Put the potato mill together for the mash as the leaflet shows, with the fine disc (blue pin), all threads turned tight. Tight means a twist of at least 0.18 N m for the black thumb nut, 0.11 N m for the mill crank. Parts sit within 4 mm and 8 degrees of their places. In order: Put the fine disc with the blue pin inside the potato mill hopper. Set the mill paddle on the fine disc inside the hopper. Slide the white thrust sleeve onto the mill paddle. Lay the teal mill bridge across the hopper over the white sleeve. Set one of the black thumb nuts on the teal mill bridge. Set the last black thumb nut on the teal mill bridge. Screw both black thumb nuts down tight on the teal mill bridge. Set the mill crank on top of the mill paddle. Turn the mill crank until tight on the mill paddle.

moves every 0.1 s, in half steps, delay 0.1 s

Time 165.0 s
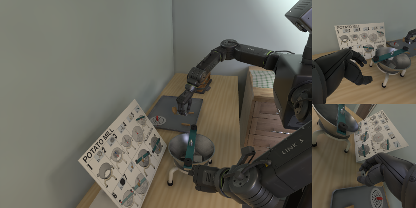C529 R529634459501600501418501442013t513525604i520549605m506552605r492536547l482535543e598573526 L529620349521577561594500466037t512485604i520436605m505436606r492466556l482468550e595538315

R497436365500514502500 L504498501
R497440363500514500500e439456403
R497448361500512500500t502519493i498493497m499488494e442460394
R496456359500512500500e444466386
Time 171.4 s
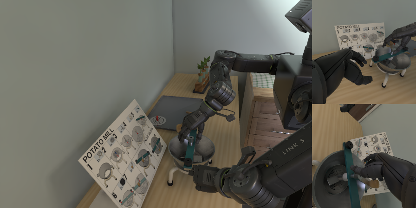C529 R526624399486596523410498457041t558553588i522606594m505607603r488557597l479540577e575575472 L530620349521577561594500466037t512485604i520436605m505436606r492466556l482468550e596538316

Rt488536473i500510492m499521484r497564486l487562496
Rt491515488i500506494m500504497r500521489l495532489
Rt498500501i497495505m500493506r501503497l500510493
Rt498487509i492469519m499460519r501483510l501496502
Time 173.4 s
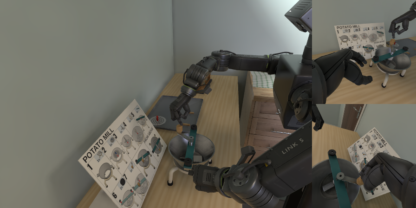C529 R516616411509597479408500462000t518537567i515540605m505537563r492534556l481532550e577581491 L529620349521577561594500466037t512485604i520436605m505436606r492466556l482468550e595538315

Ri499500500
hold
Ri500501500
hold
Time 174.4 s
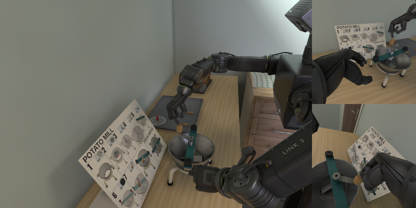C529 R515616412510597476408500462000t518537567i515540604m505537563r492534556l481532550e577582492 L530620349521577561594501466037t512485604i520436605m505436606r492466556l482468550e595538315

hold
R505506505
R505512507
R505520507
R505522505
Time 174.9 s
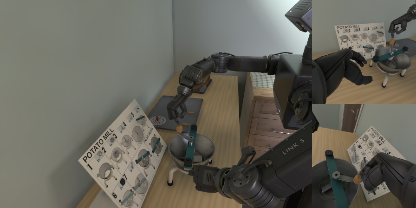C529 R515617413510597476408500462000t518537567i515540604m505537563r492534556l481532550e578583493 L530620349521577561594500466037t512485604i520436605m505436606r492466556l482468550e595538315

R505518503
R507512503i499503501
R529510513i499504502
R553510525i499504502
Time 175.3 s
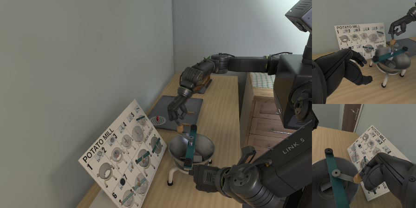C529 R516619414509597476408499462000t518537567i515539604m505537563r492534556l481532550e578584494 L530620349521577561594501466037t512485604i520436605m505436606r492466556l482468550e595538315

R578510527e520496557
R592510517i500502501
R599510497
R598508477i499504501
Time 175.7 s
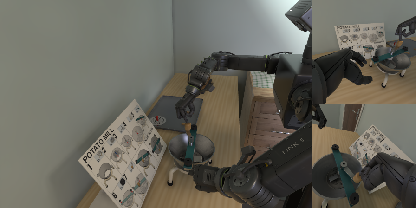C529 R528619417508597476407499462000t518537567i515536603m505537563r492534556l481532550e581583503 L530620349521577561594501466037t512485604i520436605m505436606r492466556l482468550e595538315

R590508456
R577506440i499505502
R562506425i499508502
R544506413e477490435
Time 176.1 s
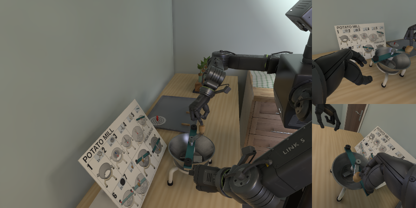C529 R540619409509597476407499462000t518537568i515536603m505537563r492534556l481532550e580582501 L530620349521577561594501466037t512485604i520436605m505436606r492466556l482468550e595538315

R525506407i498509503e474492419 Le495498507
R502508404i498510503
R480508408
R461510415i498509503
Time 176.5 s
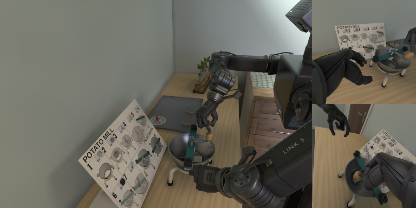C529 R542619395510597476408500462000t518537567i515536603m505537563r492534556l481532550e576581489 L530620349521577561594501466037t512485604i520436605m505436606r492466556l482468550e595537316

R443510426i498511503
R429510441
R416510459i498510503
R413508478500502500500i498510503
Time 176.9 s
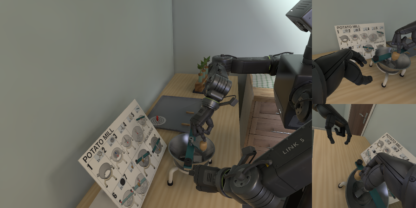C529 R532619384510597476408500461000t518537567i515538604m505537563r492534556l481532550e575582476 L530620349521577561594501466037t512485604i520436605m505436606r492466556l482468550e595537316

R434498493e499498458
R462488500i498510503e503482479
R484486503i498510502e500480488
Re501484496
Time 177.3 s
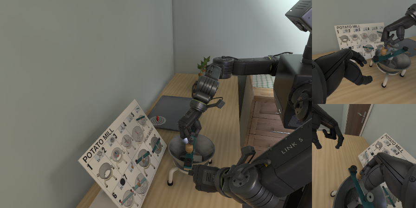C529 R523618384510597476407501462000t518537567i514546606m505537563r492534556l481532550e575581471 L529621349521577561594500466037t512485604i520436605m505436606r492466556l482468550e595537316

Ri500501500
Ri501496499
Ri501495499
hold
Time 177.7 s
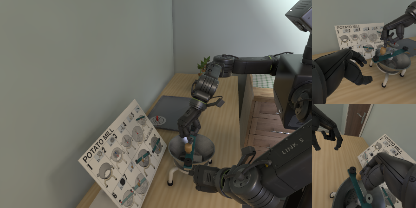C529 R523617384510597476407500462000t518537567i515541605m505537563r492534556l481532550e575579471 L530620349521577561594501466037t512485604i520436605m505436606r492466556l482468550e595537316

R502498502
hold
R500498502
R496502503
R494508501
R496516501
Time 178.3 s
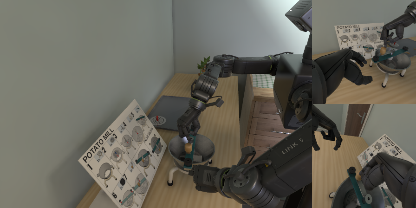C529 R522618384510597476407500462000t518537567i515540605m505537563r492534556l481532550e575580471 L530620349521577561594501466037t512485604i520436605m505436606r492466556l482468550e595537316

R498518500
hold
R490510510
R463510520
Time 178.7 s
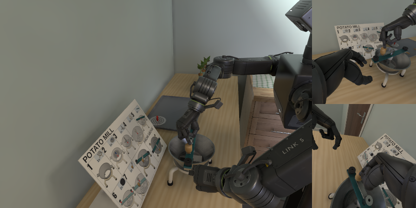C529 R522619383510597476407500462000t518537567i515538604m505537563r492534556l481532550e575581470 L530620349521577561594501466037t512485604i520436605m505436606r492466556l482468550e595537316

R442510540
R433510558
R442508575i499503501
R456508589i499504501
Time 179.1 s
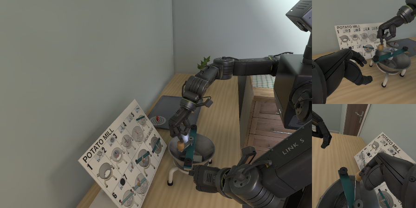C529 R513619390510597476407500462000t518537567i515538604m505537563r492534556l481532550e574583471 L530620349521577561594501466037t512485604i520436605m505436606r492466556l482468550e595537316

R478508595
R496508598i499505502e506504582 Le498502500
R518508596
R538508591
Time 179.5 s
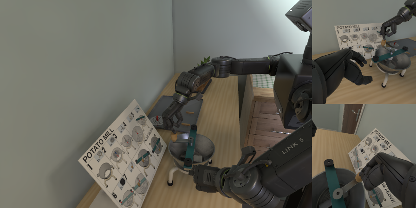C529 R510619404509597476407500462000t518537567i515536603m505537563r492534556l481532550e575583482 L530620349521577561594501466037t512485604i520436605m505436606r492466556l482468550e595537316

R556508582
R572508567i498508503
R586508550i498509503
R594508531
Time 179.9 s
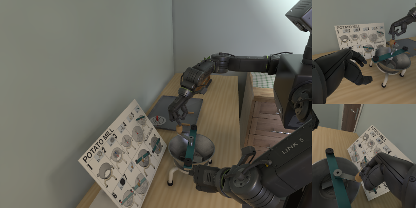C529 R519619415509597476407499463000t518537567i515538604m505537563r492534556l481532550e579583497 L530620349521577561594501466037t512485604i520436605m505436606r492466556l482468550e595537316

R599508510i498508502e521492551
R597508488
R592508466
R582508447i498508502
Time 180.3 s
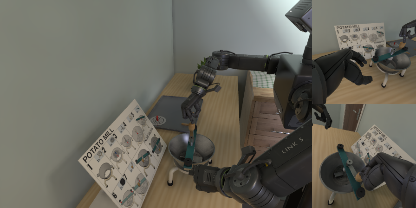C529 R533619415509597476407499463000t518537567i515539604m505537563r492534556l481532550e581582504 L530620349521577561594501466037t512485604i520436605m505436606r492466556l482468550e595537316

R566500444i498508502
R542488458i498508502
R521484478i498508502
R507484493i498508502
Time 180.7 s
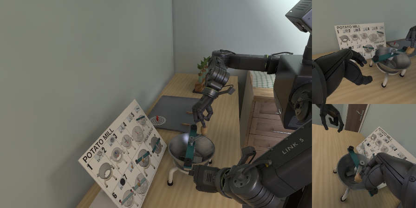C529 R541618408510597476407500462000t518537567i514542605m505537563r492534556l481532550e580581500 L529621349521577561594500466037t512485604i520436605m505436606r492466556l482468550e595537316

Ri500501500
Ri500497499
hold
Ri500499500
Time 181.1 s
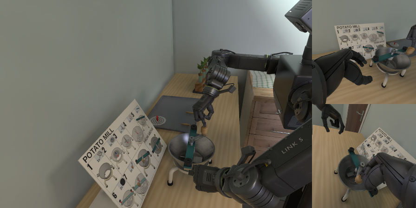C529 R541617407510597476407500462000t518537567i515540604m505537563r492534556l481532550e580580500 L530620349521577561594501466037t512485604i520436605m505436606r492466556l482468550e595537316

Ri500501500
R501500504
R500504510
R498510512i500499500
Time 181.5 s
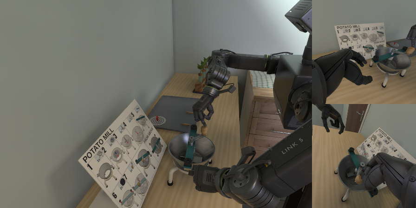C529 R541617408510597476407500462000t518537567i515540604m505537563r492534556l481532550e580580500 L529620349521577561594500466037t512485604i520436605m505436606r492466556l482468550e595537316

R498518511i500498500
R499520506i500499500
Ri500501500
R508510488
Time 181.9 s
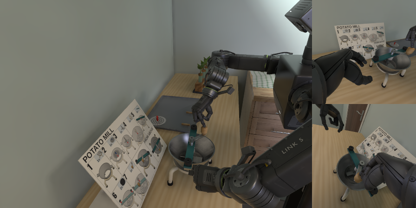C529 R540619409510597476407500462000t518537567i515538604m505537563r492534556l481532550e580582501 L530620349521577561594501466037t512485604i520436605m505436606r492466556l482468550e595537316

R521510466i500502501
R523508441
R519508422
R504510414i499504501e478494420
